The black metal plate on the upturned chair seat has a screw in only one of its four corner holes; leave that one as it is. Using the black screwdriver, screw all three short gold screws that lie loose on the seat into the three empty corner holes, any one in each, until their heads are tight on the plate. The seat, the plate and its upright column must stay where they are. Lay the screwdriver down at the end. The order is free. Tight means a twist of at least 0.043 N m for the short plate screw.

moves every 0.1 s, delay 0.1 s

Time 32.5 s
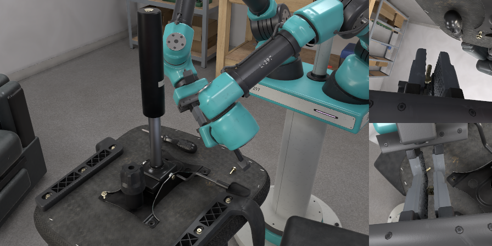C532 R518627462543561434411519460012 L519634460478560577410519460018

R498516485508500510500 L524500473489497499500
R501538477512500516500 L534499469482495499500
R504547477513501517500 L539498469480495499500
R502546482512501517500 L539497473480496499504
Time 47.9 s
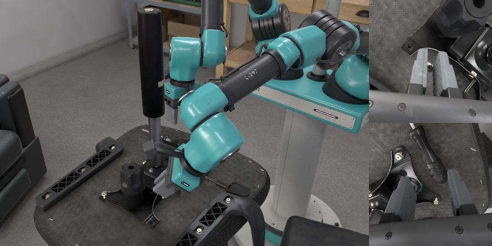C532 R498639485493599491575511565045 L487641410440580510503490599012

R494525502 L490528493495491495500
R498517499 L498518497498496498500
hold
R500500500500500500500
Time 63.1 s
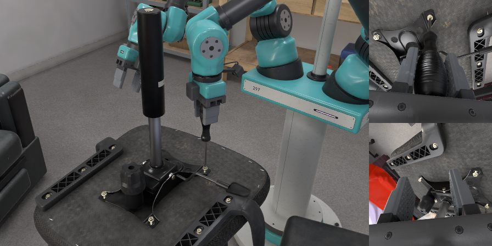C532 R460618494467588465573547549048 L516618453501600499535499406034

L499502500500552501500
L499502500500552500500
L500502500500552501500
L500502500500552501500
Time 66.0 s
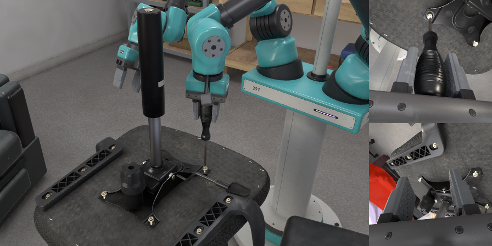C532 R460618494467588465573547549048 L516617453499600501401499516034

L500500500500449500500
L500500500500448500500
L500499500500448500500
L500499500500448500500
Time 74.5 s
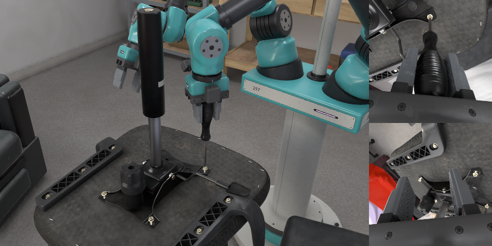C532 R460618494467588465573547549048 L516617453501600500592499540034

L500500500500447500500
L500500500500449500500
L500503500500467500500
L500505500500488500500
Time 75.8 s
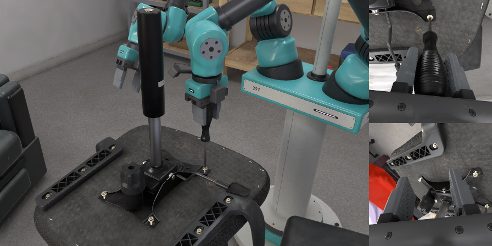C532 R460618494467588465573547549048 L516618453501600500582499557034

L500502499500555500500
L500502499500554500500
L500502500500555500500
L500502500500556500500
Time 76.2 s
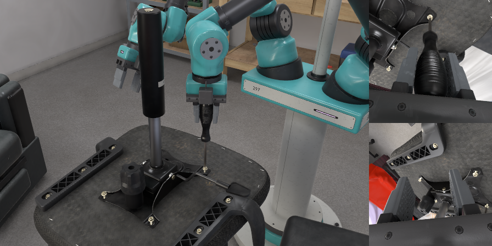C532 R460618494467588465573547549048 L516618453501600499598499481034

L500502500500556500500
L500502500500554500500
L500502500500553500500
L500502500500553500500
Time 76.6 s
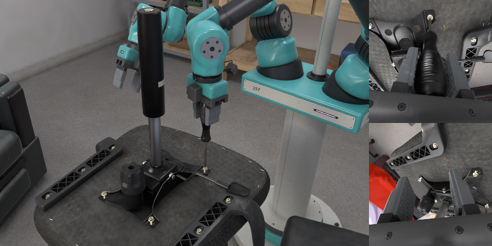C532 R460618494467588465573547549048 L516618453500600499554499416034

L500502500500553500500
L500502500500552500500
L500502500500552500500
L500502500500553500500
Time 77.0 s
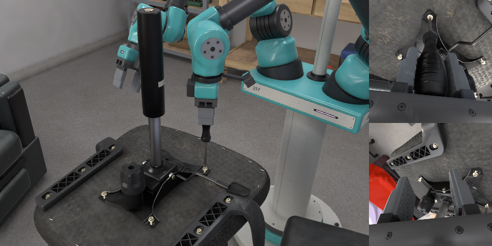C532 R460618494467588465573547549048 L516618453500600499480499402034

L500502500500553500500
L500502500500552500500
L500502500500553500500
L500502500500552500500
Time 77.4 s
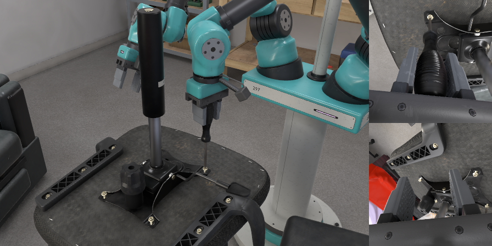C532 R460618494467588465573547549048 L516618453499600500417499444034

L500502500500552501500
L500502500501553501500
L500502500501552500500
L500502500500553500500
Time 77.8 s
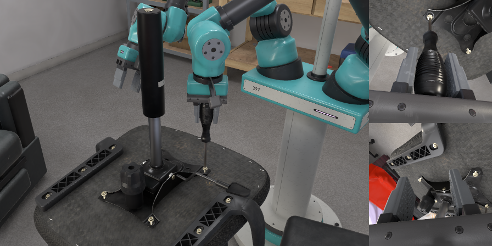C532 R460618494467588465573547549048 L516618453499600501401499517034

L500501500500551500500
L500499500500534500500
L500496500500511500500
L500495500500484500500
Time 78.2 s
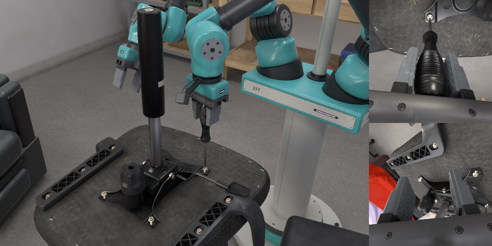C532 R460618494467588465573547549048 L516618453500600501433499574034

L500497500500461500500
L500499500499450500500
L500500500499449500500
L500500500500449500500
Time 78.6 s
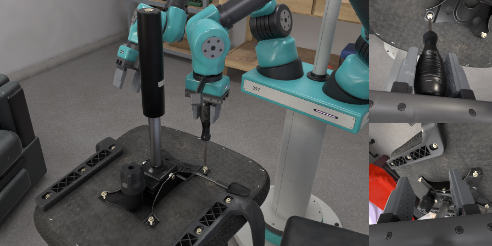C532 R460618494467588465573547549048 L516617453500600501407499536034

L500500500500449500500
L500499500500449500500
L500499500499449500500
L500500500499448500500
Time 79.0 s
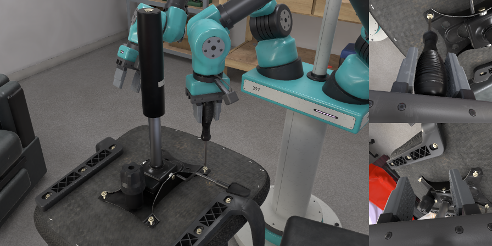C532 R460618494467588465573547549048 L516617453499600501408499462034

L500500500500449500500
L500500500500449500500
L500500500500448500500
L500500500500449500500
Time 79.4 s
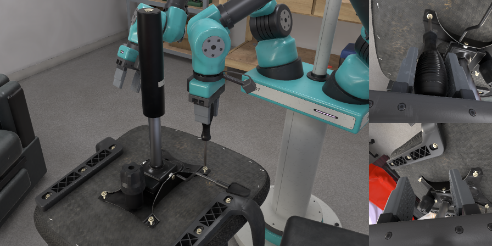C532 R460618494467588465573547549048 L516617453499600499461499408034

L500500500500449500500
L500500500500449500500
L500499500499449500500
L500499500499448500500
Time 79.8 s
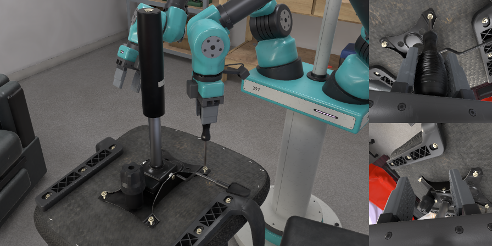C532 R460618494467588465573547549048 L516617453500600499536499407034

L500500500500447500500
L500500500500446500500
L500500500500446500500
L500500500500447500500
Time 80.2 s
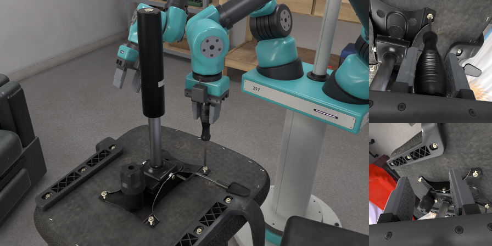C532 R460618494467588465573547549048 L516617453501600499592499460034

L500500500500446500500
L500499500499446500500
L500499500499446500500
L500500500500447500500
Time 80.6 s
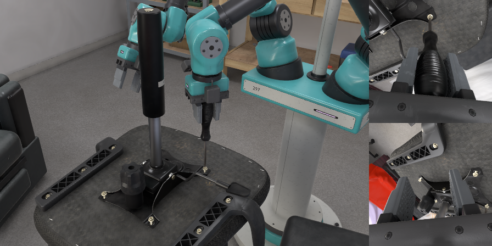C532 R460618494467588465573547549048 L516617453501600500592499539034

L500500500500447500500
L500500500499448500500
L500502500499465500500
L500504500500486500500
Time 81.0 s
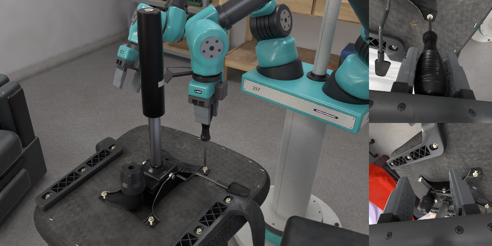C532 R460618494467588465573547549048 L516617453501600500537499593034

L500504500
hold
hold
L500502500500522500500
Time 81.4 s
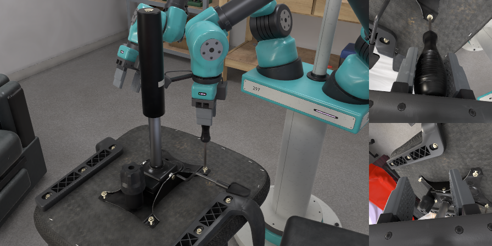C532 R460618494467588465573547549048 L516618453501600501525499597034

L500502500500545500500
L500502500500554500500
L500502500500554500500
L500502500500554500500
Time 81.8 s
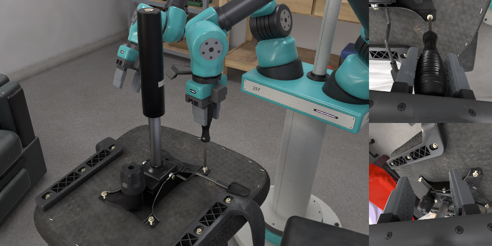C532 R460618494467588465573547549048 L516618453501600500576499565034

L500502500501555500500
L500502499501555500500
L500502500500556500500
L500502500500555500500
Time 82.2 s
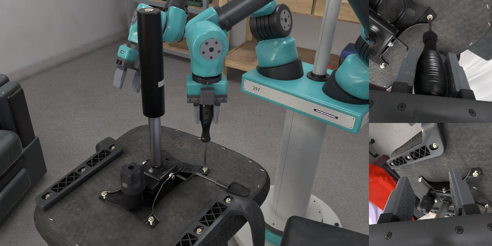C532 R460618494467588465573547549048 L516618453501600500600499490034

L500502500500555500500
L500502500500556500500
L500502500500554500500
L500502500500553500500
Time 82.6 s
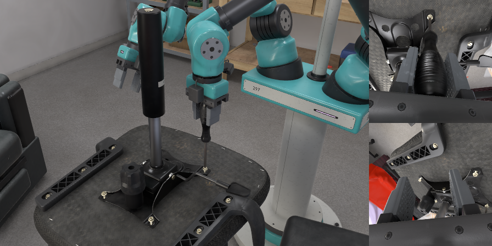C532 R460618494467588465573547549048 L516618453500600499562499422034

L500502500500553500500
L500502500500553500500
L500502500500552500500
L500502500500553500500
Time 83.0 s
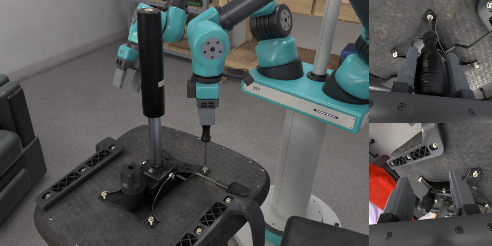C532 R460618494467588465573547549048 L516618453499600499490499401034

L500502500500553500500
L500502500500552500500
L500502500500553500500
L500502500500552500500
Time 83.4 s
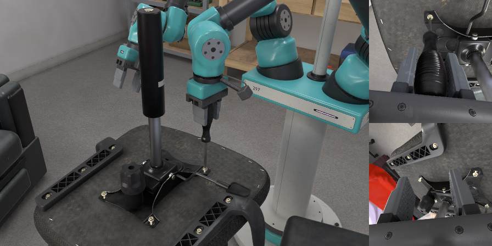C532 R460618494467588465573547549048 L516618453499600500423499436034

L500502500500553500500
L500502500500553500500
L500502500501552500500
L500502500501553500500
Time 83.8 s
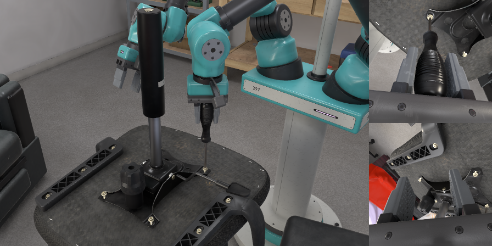C532 R460618494467588465573547549048 L516618453500600501400499508034

L500502500500552501500
L500502500500551501500
L500499500500534500500
L500496500500511500500
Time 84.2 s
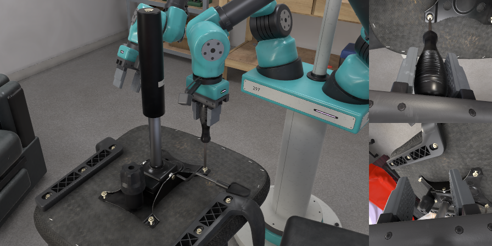C532 R460618494467588465573547549048 L516618453500600501431499572034

L500495500500484500500
L500497500500461500500
L500499500500451500500
L500500500499450500500
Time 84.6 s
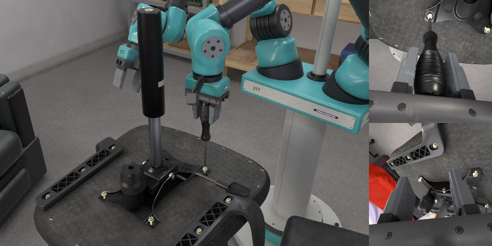C532 R460618494467588465573547549048 L516617453500600501411499545034

L500500500499449500500
L500500500500448500500
L500500500500449500500
L500500500500449500500
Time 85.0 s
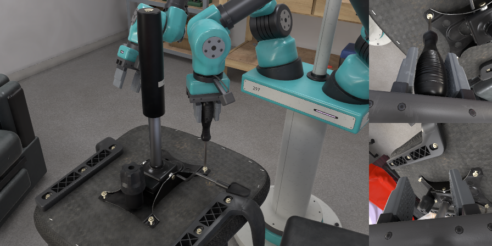C532 R460618494467588465573547549048 L516617453499600500405499470034

L500500500500449500500
L500500499500449500500
L500500500500448500500
L500499500499448500500
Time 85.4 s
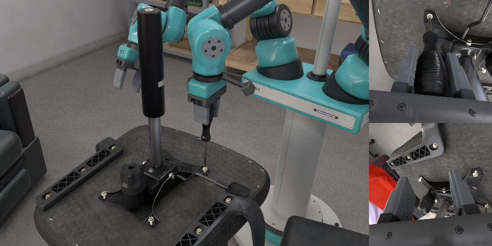C532 R460618494467588465573547549048 L516617453499600500452499412034

L500499500499448500500
L500500500500448500500
L500500500500449500500
L500500500500449500500
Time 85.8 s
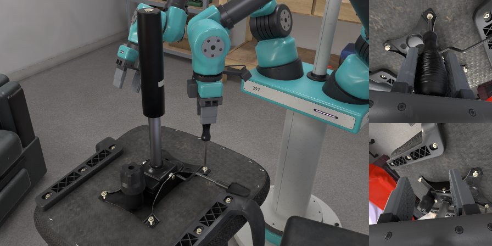C532 R460618494467588465573547549048 L516617453499600499527499404034

L500500500500447500500
L500500500500447500500
L500499500500446500500
L500499500500446500500
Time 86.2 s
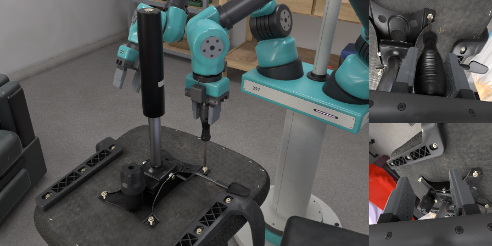C532 R460618494467588465573547549048 L516617453500600499587499451034

L500500500500447500500
L500500500499446500500
L500500500499446500500
L500500500500446500500
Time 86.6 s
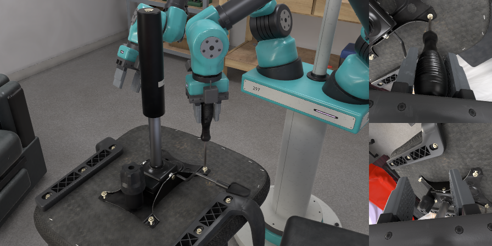C532 R460618494467588465573547549048 L516617453501600499596499529034

L500500500500446500500
L500499500500447500500
L500499500499448500500
L500502500499464500500
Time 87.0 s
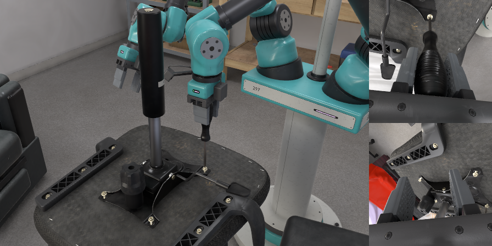C532 R460618494467588465573547549048 L516617453501600501545499589034

L500505501500486500500
L500504500
L500502500
hold
hold
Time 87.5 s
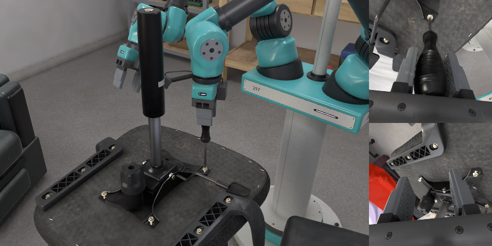C532 R460618494467588465573547549048 L516618453501600501525499597034

L500502500500523500500
L500502500500545500500
L500502500500553500500
L500502499501554500500
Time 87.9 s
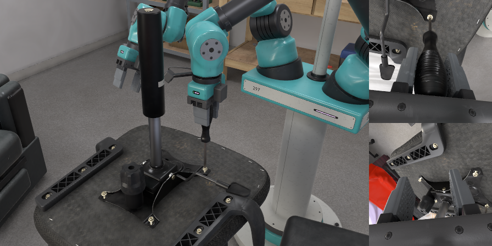C532 R460618494467588465573547549048 L516618453501600500562499579034

L500502499501555500500
L500502500500556500500
L500502500500555500500
L500502500500555500500
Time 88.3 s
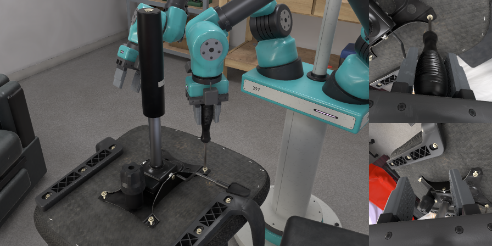C532 R460618494467588465573547549048 L516618453501600500599499510034

L500502500500556500500
L500502500500556500500
L500502500500555500500
L500502500500553500500
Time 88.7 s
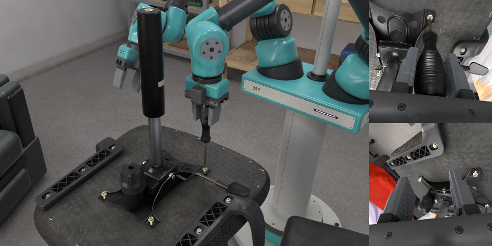C532 R460618494467588465573547549048 L516618453500600499576499435034

L500502500500554500500
L500502500500553500500
L500502500500553500500
L500502500500553500500
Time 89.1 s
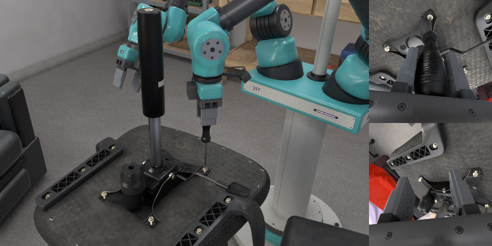C532 R460618494467588465573547549048 L516619453500600499509499400034

L500502499500553500500
L500502499500552500500
L500502500500553500500
L500502500500552500500
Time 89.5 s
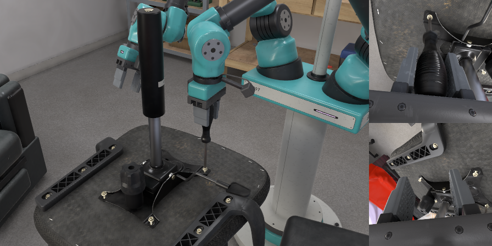C532 R460618494467588465573547549048 L516619453499600500437499422034

L500502500500553500500
L500502500500552500500
L500502500500553500500
L500502500500553500500
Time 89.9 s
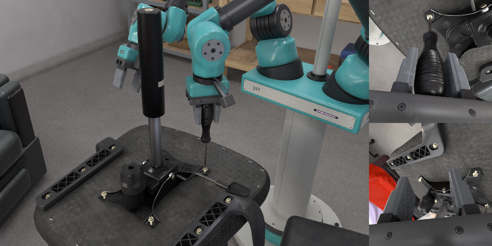C532 R460618494467588465573547549048 L516619453499600501401499488034

L500502500500552500500
L500502500500553500500
L501501500500551500500
L501499500500533500500
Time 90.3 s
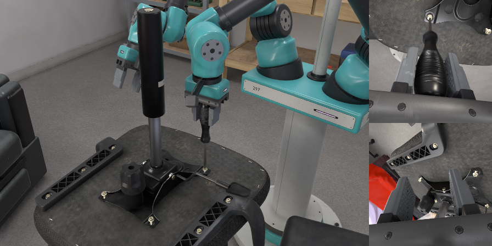C532 R460618494467588465573547549048 L516619453500600501420499561034

L500496499500511500500
L500495499500484500500
L500497500500461500500
L500499500500450500500
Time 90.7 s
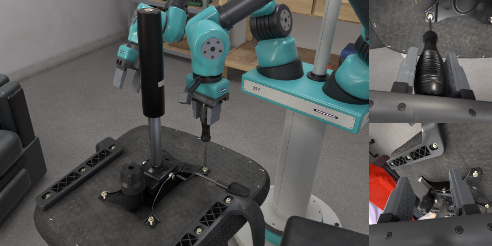C532 R460618494467588465573547549048 L516617453500600501421499561034

L499500500499449500500
L500500500499449500500
L500500500500449500500
L500500500500449500500
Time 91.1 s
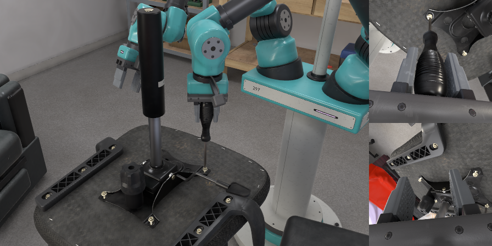C532 R460618494467588465573547549048 L516617453499600500401499489034

L500500500500449500500
L500499500499449500500
L500499500499449500500
L500500501500448500500
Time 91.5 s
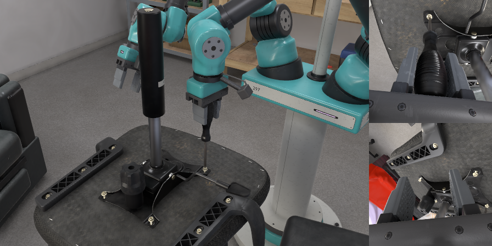C532 R460618494467588465573547549048 L516617453499600499436499423034

L500500500500449500500
L500500500500449500500
L500500500500449500500
L500500500500449500500
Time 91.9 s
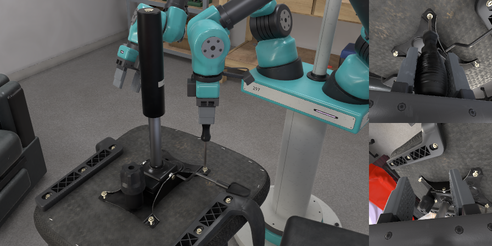C532 R460618494467588465573547549048 L516618453499600499507499400034

L500500500500448500500
L500499500500449500500
L500499500499448500500
L500500500499446500500
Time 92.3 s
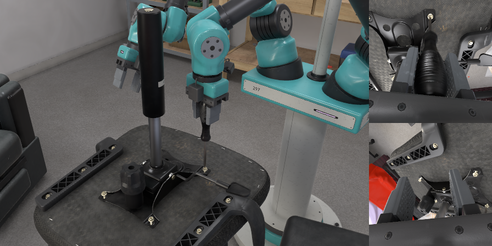C532 R460618494467588465573547549048 L516617453500600499575499434034

L500500500500446500500
L501500500500447500500
L500500500500446500500
L500500500500447500500
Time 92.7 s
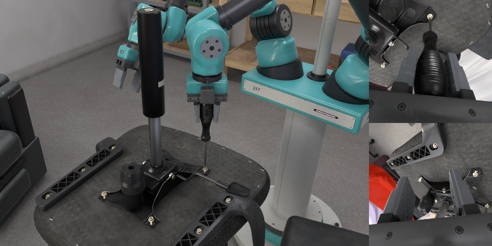C532 R460618494467588465573547549048 L516618453501600499600499509034

L500499500500446500500
L500499500499446500500
L500499500499446500500
L500500500500448500500
